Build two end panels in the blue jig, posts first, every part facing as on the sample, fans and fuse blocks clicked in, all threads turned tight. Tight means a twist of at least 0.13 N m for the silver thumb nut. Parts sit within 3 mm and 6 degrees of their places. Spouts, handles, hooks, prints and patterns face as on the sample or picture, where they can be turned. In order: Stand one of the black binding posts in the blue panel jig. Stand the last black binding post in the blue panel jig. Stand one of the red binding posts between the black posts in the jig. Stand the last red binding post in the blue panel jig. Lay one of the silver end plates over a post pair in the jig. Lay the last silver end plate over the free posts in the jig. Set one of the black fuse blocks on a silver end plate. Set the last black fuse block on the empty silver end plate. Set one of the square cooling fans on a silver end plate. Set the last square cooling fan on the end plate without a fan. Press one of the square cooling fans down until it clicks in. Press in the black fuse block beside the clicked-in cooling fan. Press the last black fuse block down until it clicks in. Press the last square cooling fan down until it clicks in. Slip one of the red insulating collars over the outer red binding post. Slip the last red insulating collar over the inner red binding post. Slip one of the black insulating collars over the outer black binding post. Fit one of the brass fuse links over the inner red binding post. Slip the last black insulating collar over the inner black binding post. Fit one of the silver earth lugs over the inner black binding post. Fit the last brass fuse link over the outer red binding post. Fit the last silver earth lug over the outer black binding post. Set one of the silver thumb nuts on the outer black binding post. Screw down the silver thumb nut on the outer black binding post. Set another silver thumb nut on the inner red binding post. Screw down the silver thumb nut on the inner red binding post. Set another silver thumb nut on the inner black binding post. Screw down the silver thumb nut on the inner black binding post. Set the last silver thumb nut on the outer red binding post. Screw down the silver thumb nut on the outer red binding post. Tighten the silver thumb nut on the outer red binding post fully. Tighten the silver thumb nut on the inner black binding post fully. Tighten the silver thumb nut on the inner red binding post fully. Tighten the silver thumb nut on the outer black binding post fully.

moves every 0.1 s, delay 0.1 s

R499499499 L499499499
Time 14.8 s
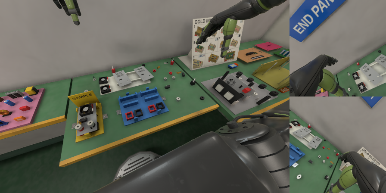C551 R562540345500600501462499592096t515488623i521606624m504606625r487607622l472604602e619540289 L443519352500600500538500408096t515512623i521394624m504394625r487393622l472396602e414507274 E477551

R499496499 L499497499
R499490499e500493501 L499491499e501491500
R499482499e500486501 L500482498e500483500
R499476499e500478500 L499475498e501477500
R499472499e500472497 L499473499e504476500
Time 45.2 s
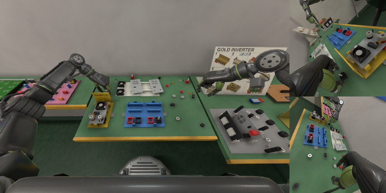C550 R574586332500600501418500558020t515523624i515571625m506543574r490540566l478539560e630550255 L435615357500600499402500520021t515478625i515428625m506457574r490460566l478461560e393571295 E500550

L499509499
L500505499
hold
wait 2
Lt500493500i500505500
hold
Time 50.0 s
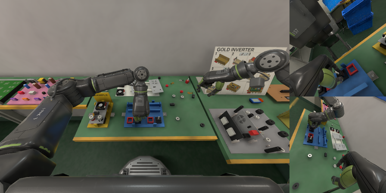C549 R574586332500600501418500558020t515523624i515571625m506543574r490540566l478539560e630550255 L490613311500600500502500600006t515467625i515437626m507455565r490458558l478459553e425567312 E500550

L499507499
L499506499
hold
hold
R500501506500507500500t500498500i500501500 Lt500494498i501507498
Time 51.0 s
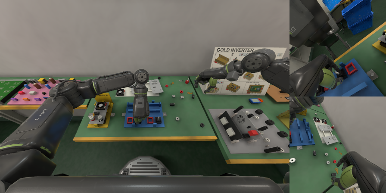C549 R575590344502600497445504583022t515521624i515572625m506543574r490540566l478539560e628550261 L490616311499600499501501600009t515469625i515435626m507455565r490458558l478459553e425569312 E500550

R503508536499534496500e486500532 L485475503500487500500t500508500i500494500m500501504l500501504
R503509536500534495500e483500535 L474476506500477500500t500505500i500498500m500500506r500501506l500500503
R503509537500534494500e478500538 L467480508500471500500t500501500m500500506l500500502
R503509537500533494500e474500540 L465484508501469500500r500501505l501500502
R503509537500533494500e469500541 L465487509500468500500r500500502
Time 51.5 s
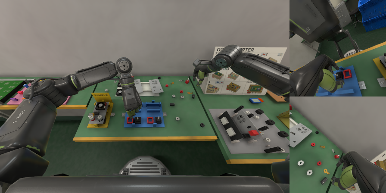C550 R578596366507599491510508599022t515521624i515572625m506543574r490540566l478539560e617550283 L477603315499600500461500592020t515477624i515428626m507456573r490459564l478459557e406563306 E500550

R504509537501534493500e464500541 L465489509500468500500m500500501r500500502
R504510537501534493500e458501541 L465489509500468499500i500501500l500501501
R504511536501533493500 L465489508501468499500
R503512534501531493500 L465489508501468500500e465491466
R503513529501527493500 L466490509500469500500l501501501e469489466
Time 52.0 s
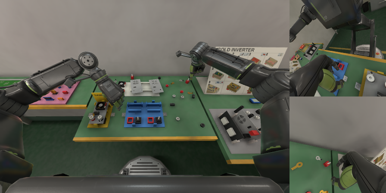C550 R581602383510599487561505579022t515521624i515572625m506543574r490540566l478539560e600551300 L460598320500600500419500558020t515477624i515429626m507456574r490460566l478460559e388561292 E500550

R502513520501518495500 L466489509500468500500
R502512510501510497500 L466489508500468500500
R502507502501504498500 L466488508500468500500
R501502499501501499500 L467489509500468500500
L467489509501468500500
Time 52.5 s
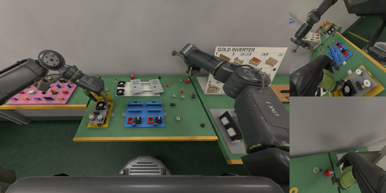C550 R582607391513598485578499562022t515521624i515572625m506543574r490540566l478539560e582554310 L440592326500600500400500496020t515477624i515429626m507456574r490460566l479461560e372555270 E500550

L467489509501469500500
L469489508500471500500
L472491508500473500500
L479493506500479501500
L487494503500487501500
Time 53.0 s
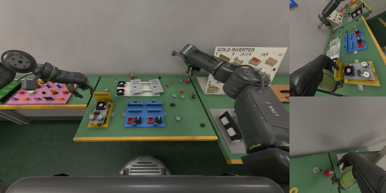C550 R582607391513598485578499562022t515521624i515572625m506543574r490540566l478539560e582554310 L425588330500600500413500450020t515477624i515429626m507456574r490460566l479461560e367552257 E500550

L494496501500494500500
hold
hold
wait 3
R502499499 L503499499
hold
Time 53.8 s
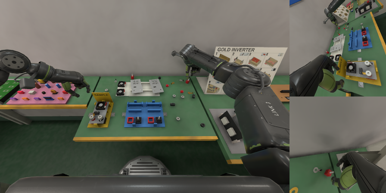C550 R582607391513598485578499562022t515521624i515572625m506543574r490540566l478539560e582554310 L423587331500600500418500443020t515477624i515429626m507456574r490460566l479461560e366551255 E500550

R502499499
hold
hold
R500507498
R499515498500501500500
R499519498
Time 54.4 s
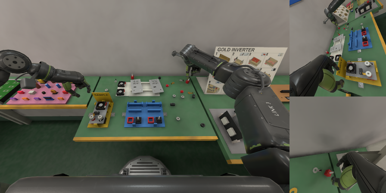C550 R582608391513598485578499562022t515521624i515572625m506543574r490540566l478539560e582555310 L423587331500600500418500443020t515477624i515429626m507456574r490460566l479461560e366552255 E500550

R500517499
R501514498
R501509498
R501504499
hold
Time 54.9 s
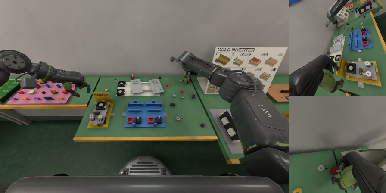C550 R582617391513598485579499562022t515521624i515572625m506543574r490540566l478539560e581559310 L423587331500600500418500443020t515477624i515429626m507456574r490460566l479461560e366551255 E500550

hold
hold
Rt500505500i500495500
hold
Ri500495500
Rt500504500i500495500
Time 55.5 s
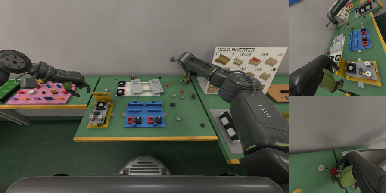C550 R582617391513598485579499562016t515525624i515568625m506543574r490540566l478539560e581559310 L423587331500600500418500443020t515477624i515429626m507456574r490460566l479461560e366551255 E500550

Rt500503500i500495500
Rt500504500i500495500
Rt500504500i500495500
Rt500504500i500495500
Rt500499500
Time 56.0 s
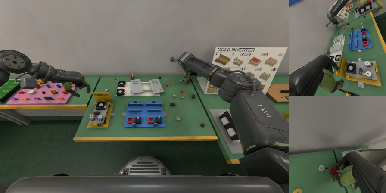C550 R582617391513598485579499562008t515530624i515562626m506543574r490540566l478539560e581559310 L423587331500600500418500443020t515477624i515429626m507456574r490460566l479461560e366551255 E500550

Rt501503499i501495498m500500499r500500499
Rt501506498i501494497m500500497r500500497l501500497
Rt501508498i501495498
Rt500509498i501494499m500500497r500500497
Rt500508499m500500497r500500497l500500498
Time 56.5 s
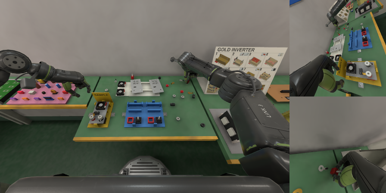C550 R582617391513598485579499562007t515530624i516561625m506544571r490540563l479539557e581559310 L423587331500600500418500443020t515477624i515429626m507456574r490460566l479461560e366551255 E500550

Rt500507499m500500497l500500498
Rm500500497r500500497l500500498
hold
R500495498m500500497r500501498l500501498
R498487496500499500500
R490481488500497501500
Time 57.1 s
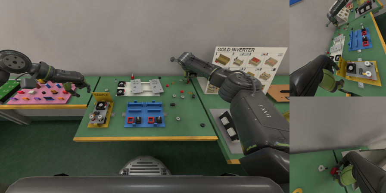C550 R582617391513598485579499562007t515530625i516561626m506544567r490540559l479540554e581559310 L423587331500600500418500443020t515477624i515429626m507456574r490460566l479461560e366551255 E500550

R479481476500493501500t501507498r500502499e524486490
R470486465500489501500
R465491459500488501500
R462495457500487501500
R461497457500487501500
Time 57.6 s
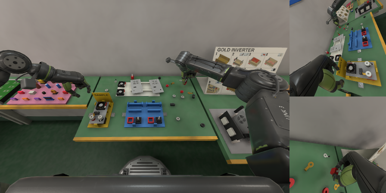C550 R569609378514598488569499572007t515530624i516561626m506544566r490542558l478540553e593554305 L423587331500600500418500443020t515477624i515429626m507456574r490460566l479461560e366552255 E500550

R461498457500487501500
R462498456499487501500e503500498
R461498456499487500500e499499501
R461498457499487500500e494500504
R461498457499486500500e491500506
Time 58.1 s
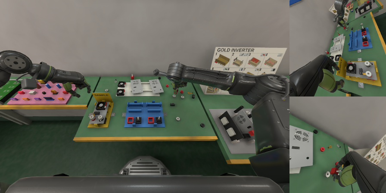C549 R548609355517598492549499587007t515530624i516561626m506544566r490542558l478540553e596555303 L423587331500600500418500443020t515477624i515429626m507456574r490460566l479461560e366552255 E500550

R461498457499486500500e484499509
R461498457499487500500e479490512
R461497457500487500500e473476514 Le500500500
R462498458500487500500e466468514
R462499457499487499500e459468514 Le500498499
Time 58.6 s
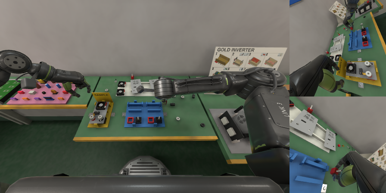C549 R526608333519598497526498597007t515530624i516561626m506544566r490542558l478540553e587550308 L423587331500600500418500443020t515477624i515429626m507456574r490460566l479461560e367552255 E500550

R465501460499488499500e458475512
R469502464499489500500e458480508
R478507473499492500500e467493505
R487508484499495500500
R495506493
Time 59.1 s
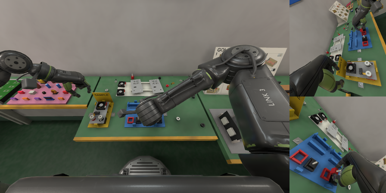C549 R509609314520598500506499600007t515530624i516561626m506544566r490542558l478540553e566538314 L423587331500600500418500443020t515477624i515429626m507456574r490460566l479461560e367551256 E500550

R499503497
hold
hold
hold
R501500499500499499500
R502502500500498499500
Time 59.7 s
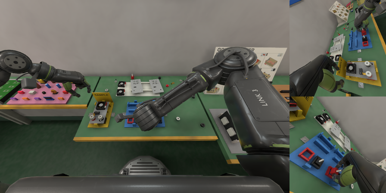C549 R507611312520598500504499600007t515530624i516561626m506544566r490542558l478540553e563540314 L423587331500600500418500443020t515477624i515429626m507456574r490460566l479461560e367551256 E500550

R501504500
R501505499
R501506499
R501506499
R501504499
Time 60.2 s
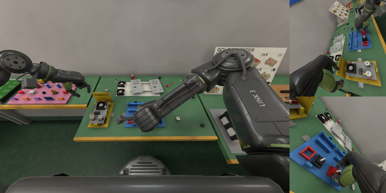C549 R507614313521598500502500600007t515530624i516561626m506544566r490542558l478540553e563542315 L423587331500600500418500443020t515477624i515429626m507456574r490460566l479461560e367551256 E500550

hold
hold
Rt501505499i500495498
Rt500502500i500498500
Rt500499500i500501500
Rt500497500i500503500
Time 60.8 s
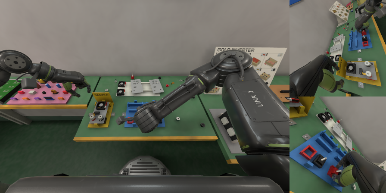C549 R507615313521598500502499600008t515530624i515561626m506544566r490542558l478540553e563542315 L423587331500600500418500443020t515477624i515429626m507456574r490460566l479461560e367551256 E500550

Rt500495500i500506500
Rt500491500i499512500m500499503r500500502l500499502
Rt500495500m500498504r500500504l501498503
Rt500498500i500505500m500498504l501498503
Ri500500499m500499503r499500503l501499503
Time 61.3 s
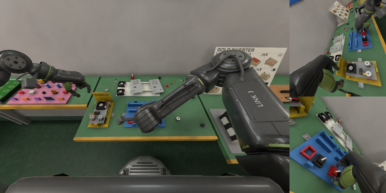C549 R507615313521598500502500600020t515522625i515571626m506543568r490542560l478539555e563542315 L423587331500600500418500443020t515477624i515429626m507456574r490460566l479461560e367551256 E500550

Ri500498500m500502504
Ri500499500m500502504r500500502
Rm500501502r500500502l500500501
R501497499m500500501l500500501
R502488500500499500500m500500501r500499501
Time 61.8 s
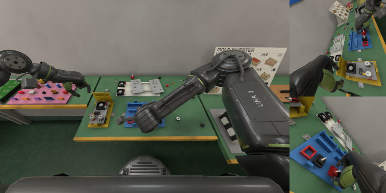C549 R507615313521598500502500600020t515522625i515571626m506543574r490542564l479538558e563542315 L423587331500600500418500443020t515477624i515429626m507456574r490460566l479461560e367551256 E500550

R507479501500497501500r500499501l500501501
R521474505498492502500
R536473510497486503500r500499501e566476478
R547476513497482504500e586483464
R551480513496480505500e593492448
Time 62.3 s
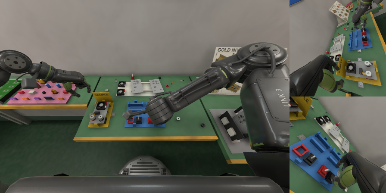C549 R518604316518598500487502599020t515522625i515571626m506543574r490541565l478539559e590533305 L423587331500600500418500443020t515477624i515429626m507456574r490460566l479461560e367551255 E500550

R553483514496479505500e587502435
R552484515497479505500e573510429
R552484515498479505500e558515428
R552484515498478505500
R552484515499478505500
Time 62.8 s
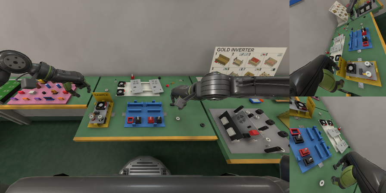C549 R542596323510599500454505588020t515522625i515571626m506543574r490540566l479539559e621536276 L423587331500600500418500443020t515477624i515429626m507456574r490460566l479461560e366551256 E500550

R551484515500479505500
R549485515500479504500
R544487513500481504500
R532491509500485503500
R521493505500490502500
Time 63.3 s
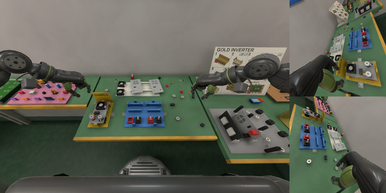C549 R568588331501600501424500565020t515522625i515571626m506543574r490540566l479539559e630544255 L423587331500600500418500443020t515477624i515429626m507456574r490460566l479461560e366551256 E500550

R510496502
hold
hold
hold
L500499499
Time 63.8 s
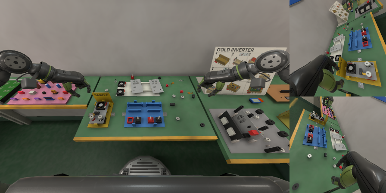C549 R574586332499600501419498558020t515522625i515571626m506543574r490540566l479539559e630544254 L423587331500600500418500443020t515477624i515429626m507456574r490460566l479461560e366551256 E500550

hold
R499500500
hold
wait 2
B500504500
B500516500
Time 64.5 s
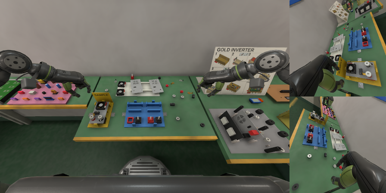C549 R574587332499600501419498558020t515522625i515571626m506543574r490540566l479539559e630544254 L423587331500600500418500443020t515477624i515429626m507456574r490460566l479461560e366551256 E500550

B500531500
B499541501
B499542501
B500533501
R505500499500500500500 B500517500
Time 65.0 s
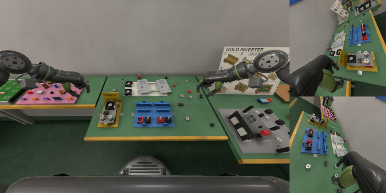C549 R573586332499600501419499558020t515522625i515571626m506543574r490540566l479539559e631544255 L422588331500600500418500443020t515477624i515429626m507456574r490460566l479461560e367551255 E500550

hold
hold
hold
hold
hold
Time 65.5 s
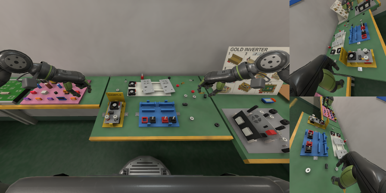C549 R574587332499600501419498559020t515522625i515571626m506543574r490540566l479539559e629544254 L423587331499600500418499443020t515477624i515429626m507456574r490460566l479461560e365551256 E500550

hold
hold
hold
R493501507502499500500t500499500i500501500
R481503516504497499500
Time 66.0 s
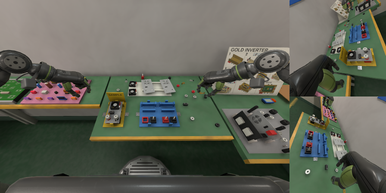C549 R574587332499600501419499558020t515522625i515571626m506543574r490540566l479539559e630544254 L423587331500600500418500443020t515477624i515429626m507456574r490460566l479461560e366551255 E500550

R469506526505495499500
R462508533507494498500
R458509536508494498500
R456508537509494498500e475493545
R456508538509494498500e471492544
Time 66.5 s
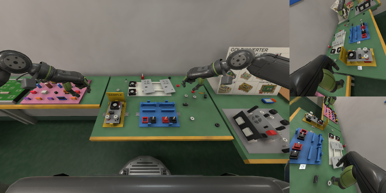C549 R558590347502599511414496551021t515521625i515572626m506543574r490540566l479539559e624541272 L423587331500600500418500443020t515477624i515429626m507456574r490460566l479461560e366551255 E500550

R457509538509494497500
R457509538509493497500
R456508537509493497500
R456509538509494497500
R457509538509494497500e455504534
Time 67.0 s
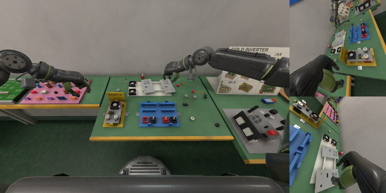C549 R535595369505596526408494539021t515521625i515572626m506543574r490540566l479539559e606540295 L423587331500600500418500443020t515477624i515429626m507456574r490460566l479461560e366551255 E500550

R457509538509494496500
R457508538509494496500
R457509539509494496500
R458510538509494496500
R461512535508494496500
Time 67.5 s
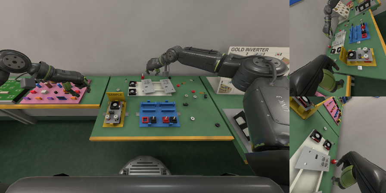C550 R511600391508591540404496528021t515521625i515572626m506543574r490540566l479539559e580545311 L423587331500600500418500443020t515477624i515429626m507456574r490460566l479461560e367551255 E500550

R467513530507495497500
R479513520505497498500
R490511510
R498505504502500499500
R501501500
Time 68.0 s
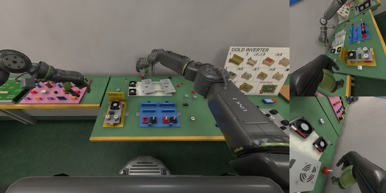C550 R497607404510587549402499521021t515521625i515572626m506543574r490540566l479539559e556555315 L423587331500600500418500443020t515477624i515429626m507456574r490460566l479461560e367551255 E500550

hold
hold
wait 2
R502498499
hold
hold
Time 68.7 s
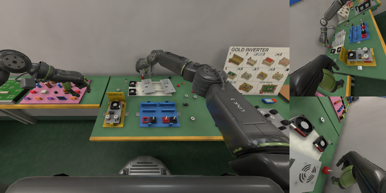C550 R496608405510586550402500521021t515521625i515572626m506543574r490540566l479539559e555556315 L423587331500600500418500443020t515477624i515429626m507456574r490460566l479461560e367551255 E500550

R501498499
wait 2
R501506497500501501500
R501514496500502501500e501504499
R502518496500502500500
R501516498
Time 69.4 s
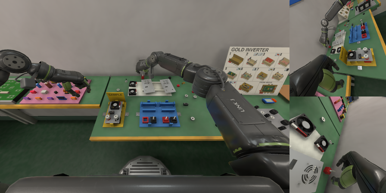C550 R497611404510586549402499522021t515521625i515572626m506543574r490540566l479539559e556557315 L423587331500600500418500443020t515477624i515429626m507456574r490460566l479461560e367551255 E500550

R500514498
R501509499
R501504499
hold
hold
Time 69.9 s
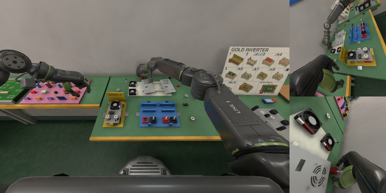C550 R497617404511586549403499523021t515521625i515572626m506543574r490540566l479539559e555560315 L423587331500600500418500443020t515477624i515429626m507456574r490460566l479461560e367551255 E500550

hold
Rt500506500i500494500
hold
Rt500506500i500494500
Rt500505500i500494500
Rt500505500i500494500
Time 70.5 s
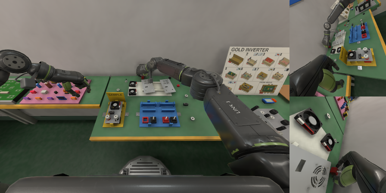C550 R497617404511586549403499523012t515527625i515566626m506543574r490540566l479539559e555560315 L423587331500600500418500443020t515477624i515429626m507456574r490460566l479461560e367551255 E500550

Rt500505500i500493500
Rt500505500i501493500
Rt500504499i501495499m500500499
Rt500507497i501492497m500500497r500500497l500500498
Rt501508497i501493497l501500497
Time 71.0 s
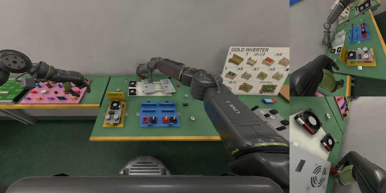C550 R497617404511586549403499523007t515530625i516561627m506543574r490540566l479539559e555560315 L423587331500600500418500443020t515477624i515429626m507456574r490460566l479461560e367551255 E500550

Rt501511497i501490497m500500497r500500497
Rt501510498m500500497r500500497l501501498
Rm500500497l500500498
hold
Rt501510498m500500497r500501498l500500498
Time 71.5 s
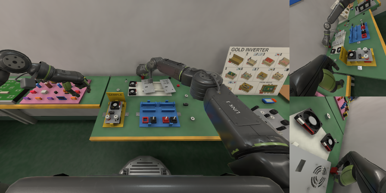C550 R497617404511586549403499523007t515531625i515561626m507544569r490540561l479540555e555560315 L423587331500600500418500443020t515477624i515429626m507456574r490460566l479461560e367551255 E500550

R501493497
R501483495500501500500
R501477488499505501500m500501498r500501498l500501499
R502478475498510502500
R503482465497513502500
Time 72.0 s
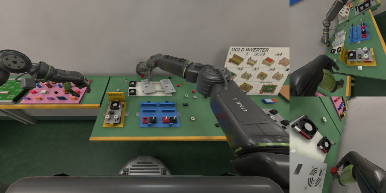C550 R496611401513587548404499528007t515531625i515561626m507544566r490542559l478540553e559555315 L423587331500600500418500443020t515477624i515429626m507456574r490460566l479461560e367551255 E500550

R503489460496515502500e521469496
R501494459496516502500e518485496
R501496457496517502500e515494497
R501497453497520502500e511493497
R501498448497522502500e505493498
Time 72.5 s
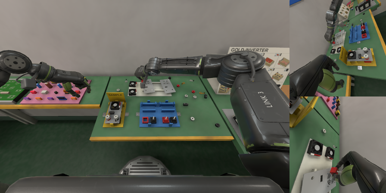C550 R497607379522590538416498554007t515531625i515561626m507545566r490542558l478541553e570542313 L423587331500600500418500443020t515477624i515429626m507456574r490460566l479461560e367551255 E500550

R501498447498522501500e500493499
R502498446498522500500e492495501
R502498446499523499500e484497503
R502500446499523498500e478497504
R502500446499522497500e472498504
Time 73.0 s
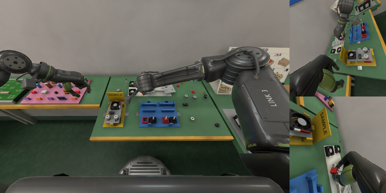C549 R498607350533591525444498583007t515531625i515561626m507545566r490542558l478541553e570539313 L423587331500600500418500443020t515477624i515429626m507456574r490460566l479461560e367551255 E500550

R502500446500522496500e466500504
R502500446501522496500e458499502
R502502447501521496500e458501501
R502504451501520495500e461515501
R501507460500516495500e469531501
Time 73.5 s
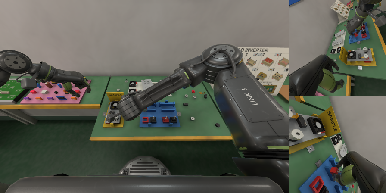C549 R499607322545589511480498598007t515531625i515561626m507545566r490542558l478541553e553538315 L423587331500600500418500443020t515477624i515429626m507456574r490460566l479461560e367551255 E500550

R501510473500510497500e479530500
R501509486500506498500e486516499
R501505494e491503499
Re497500500
hold
